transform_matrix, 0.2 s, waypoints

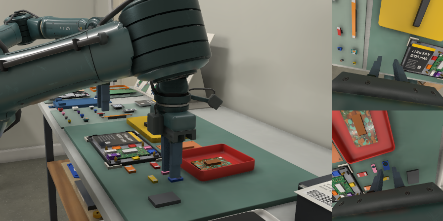R 427 -141 40, 0 0 -100, -1 -100 0, 25. L 399 241 84, 0 0 -100, 0 -100 0, 32. Base. Camera 118 -780 341, 41 88 -25, 91 -42 2
right matrix: 1.000 -0.006 -0.002 0.427 -0.006 -1.000 -0.005 -0.141 -0.002 0.005 -1.000 0.040; gripper: 0.025
left matrix: 1.000 0.001 -0.001 0.399 0.001 -1.000 -0.003 0.241 -0.001 0.003 -1.000 0.084; gripper: 0.032
base: 0.000 0.000 0.000

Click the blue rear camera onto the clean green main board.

right matrix: 1.000 0.003 -0.002 0.426 0.003 -1.000 -0.005 -0.140 -0.002 0.005 -1.000 0.031
left matrix: 1.000 0.002 -0.003 0.399 0.002 -1.000 -0.004 0.241 -0.003 0.004 -1.000 0.084
